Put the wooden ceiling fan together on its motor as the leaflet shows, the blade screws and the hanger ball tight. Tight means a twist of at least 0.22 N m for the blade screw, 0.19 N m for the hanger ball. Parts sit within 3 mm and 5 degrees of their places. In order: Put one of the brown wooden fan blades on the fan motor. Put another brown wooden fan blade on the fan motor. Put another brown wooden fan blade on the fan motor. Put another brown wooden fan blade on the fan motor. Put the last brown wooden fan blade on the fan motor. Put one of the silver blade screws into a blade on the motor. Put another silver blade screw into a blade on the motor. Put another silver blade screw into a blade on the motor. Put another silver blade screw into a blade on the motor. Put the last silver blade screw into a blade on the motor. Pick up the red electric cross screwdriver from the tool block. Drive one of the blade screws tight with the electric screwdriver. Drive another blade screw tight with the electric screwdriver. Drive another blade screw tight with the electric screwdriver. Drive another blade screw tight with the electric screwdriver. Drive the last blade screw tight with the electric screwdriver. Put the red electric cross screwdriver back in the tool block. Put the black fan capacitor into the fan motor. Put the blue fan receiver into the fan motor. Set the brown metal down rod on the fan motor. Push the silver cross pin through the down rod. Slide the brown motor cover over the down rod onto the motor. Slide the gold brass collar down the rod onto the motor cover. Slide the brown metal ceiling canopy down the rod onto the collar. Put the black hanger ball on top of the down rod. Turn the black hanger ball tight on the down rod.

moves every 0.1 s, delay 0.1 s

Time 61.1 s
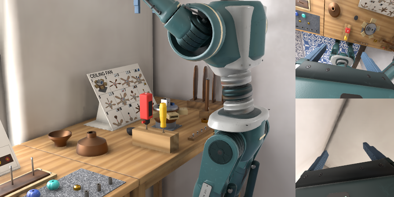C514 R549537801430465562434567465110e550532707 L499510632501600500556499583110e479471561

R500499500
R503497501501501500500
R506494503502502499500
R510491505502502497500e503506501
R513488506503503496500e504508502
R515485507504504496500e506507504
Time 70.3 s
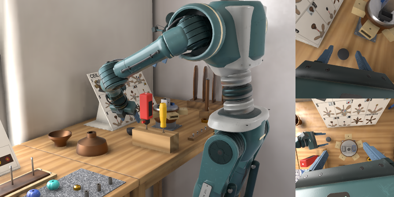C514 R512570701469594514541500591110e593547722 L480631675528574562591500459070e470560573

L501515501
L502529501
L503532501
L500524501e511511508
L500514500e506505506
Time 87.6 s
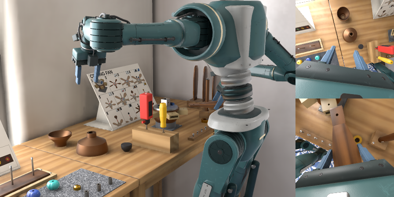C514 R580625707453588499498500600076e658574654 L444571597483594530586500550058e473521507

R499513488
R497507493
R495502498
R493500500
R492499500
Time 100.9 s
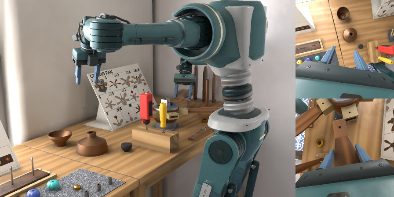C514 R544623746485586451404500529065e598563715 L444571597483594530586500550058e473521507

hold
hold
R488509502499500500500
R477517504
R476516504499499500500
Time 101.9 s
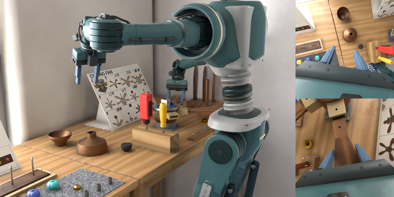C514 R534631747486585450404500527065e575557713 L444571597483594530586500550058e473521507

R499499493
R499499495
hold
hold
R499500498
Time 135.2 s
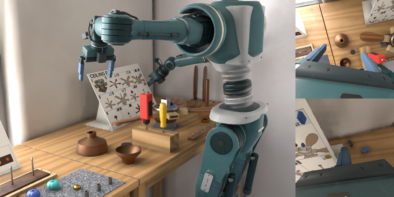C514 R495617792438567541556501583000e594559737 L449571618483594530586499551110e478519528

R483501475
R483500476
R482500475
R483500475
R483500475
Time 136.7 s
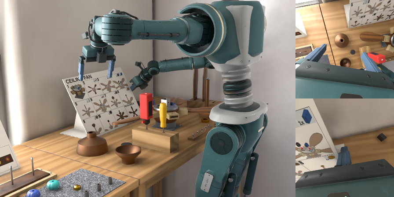C514 R472617759438567541556501583000e580568728 L449571618483594531586499551110e478519528

R499500499
R494500491
R487500482
R484500477
R484500478
R484500478
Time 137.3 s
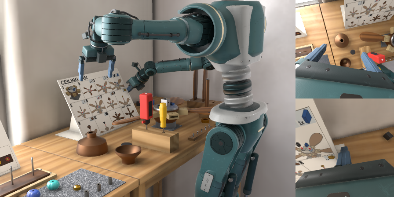C514 R467617751438567541556501583000e576569725 L449571618483594531586499551110e478519528

R483500478
R483500477
R484500477
R484500478
R484500478e483498489
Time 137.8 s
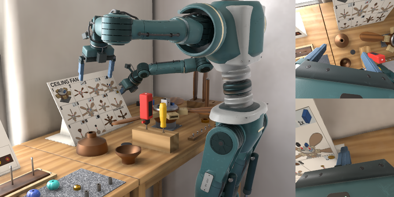C514 R458617739438567541556501583000e568571718 L449571618483594530586499551110e478519528

R484500478
R483499478
R485499479
R487500482
R493500490
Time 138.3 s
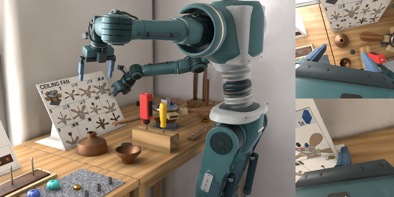C514 R450617727438567541556501583000e559570711 L449571618483594530586499551110e478519528

R498500496
hold
hold
R509494502
R519487502
R525479496
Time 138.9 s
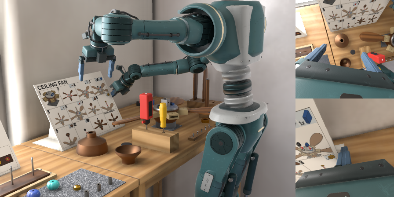C514 R450616726438567541556501583000e559570710 L449571617483594531586499551110e478519528

R525472487
R519464487e513495516
R513459491
R506459496
R501463499
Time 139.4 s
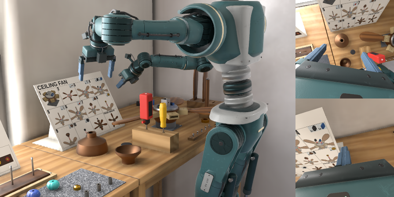C514 R461599722438567541556501583000e568570719 L449571618483594531586499551110e478519528

R499469500
R499476500
R500487500
hold
hold
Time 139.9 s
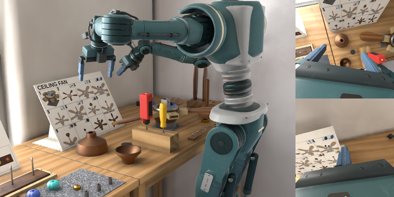C514 R462585722438567541556501583000e566565721 L449571618483594531586499551110e478519528

hold
B499500503
B496500513
B491500528
B487500542
B483500554
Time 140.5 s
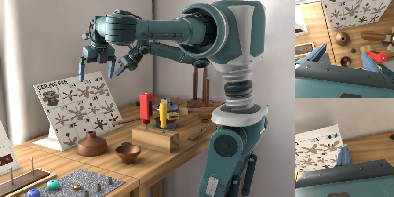C514 R459585716436567538552501585000e563565720 L450571612482594530584499554110e483519523

B480500563
B478499569
B477499573
B477499573
B479499569
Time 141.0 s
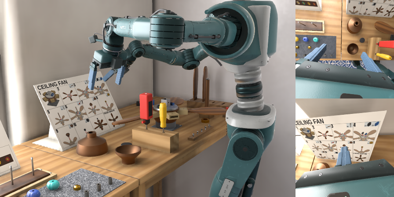C514 R448585678429567522531501595000e548565707 L464571575475594525569499572110e517519497

B481499564
B483499556
B486500543
B490500530
B495500516
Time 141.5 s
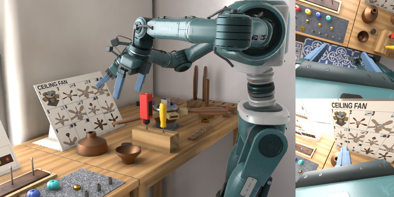C514 R446585642426567506509501600000e537565692 L485571545470594519551499586110e553519480

hold
hold
hold
hold
R501499501499500500540
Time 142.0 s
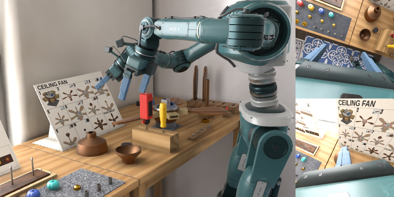C514 R446585638426567504506501600000e536565690 L488571542470594518549499587110e558519479

R506497508495502499540
R512494517489505499540
R520490526483507498540
R525487533478509497540
R528485536475510497540
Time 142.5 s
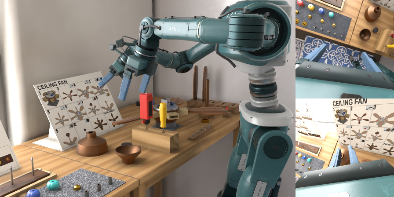C514 R451582644427568499513516598028e541567697 L488571541470594518549499587110e558519479

R531483538473511497540
R533481537474510497540
R535480535474510497535e540498534
R536478533475509497500e543496533
R537477533475509497500
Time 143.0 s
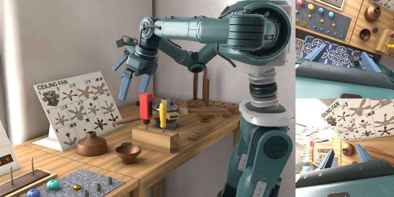C514 R467573664429568480532556576073e560570715 L488571541470594518549499587110e558519479

R537478531476508498500
R537477530476508499500
R538477529476508499500e552496514
R539477529476508498500e551504504
R539478530476508499500e546513492
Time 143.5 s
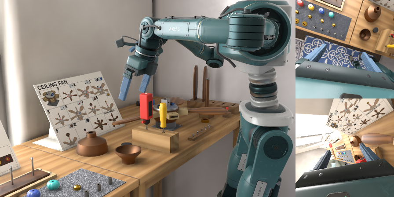C514 R487560682427557463543581539090e586567728 L488571541470594518549499587110e558519479

R539479530477508499500e540521483
R541481531477508499500
R541481530477508499500
R541483531477509499500
R542485532476509500500
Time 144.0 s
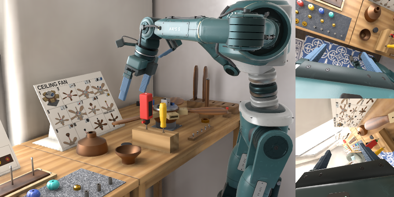C514 R509549698422541453548588496090e607577720 L488571541470594518549499587110e558519479

R542487532476510500500
R543489533476510500500
R543492534476511500500
R543495535476512500500
R543499535477512500500
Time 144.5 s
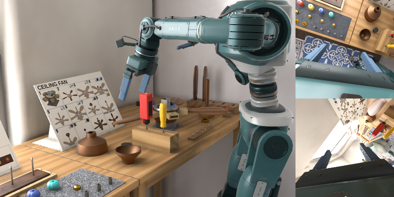C514 R531542715413521455543576451090e618585707 L488571541470594518549499587110e558519479

R543503536477513501500
R542508536478514501500
R541513537479514501500
R539519537480515501500
R538524537481516500500
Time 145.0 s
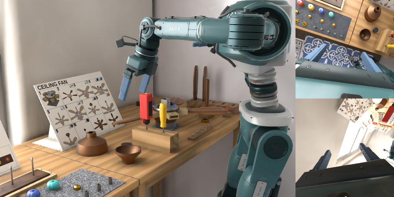C514 R554544734404506473527549417090e627588695 L488571541470594518549499587110e558519479

R535529536482516500500
R532533534485516500500
R529537532487516500500
R527540531488516500500
R524543529490515500500e495507487
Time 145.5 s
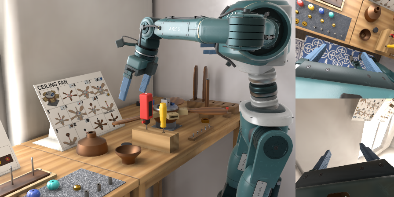C514 R572560753400501501499522402090e632590684 L488571541470594518549499587110e558519479

R521546528492515500500e492507490
R518547527493514499500e491506492
R517549525494514499500
R515550524495514499500
R513551523496513499500
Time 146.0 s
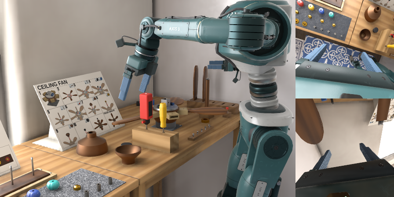C514 R583584768404503527474507404090e628593679 L488571541470594518549499587110e558519479

R512551522497513499500
R512550522497513499500
R512548521497512498500
R511543519497511498500
R509535515497509499500
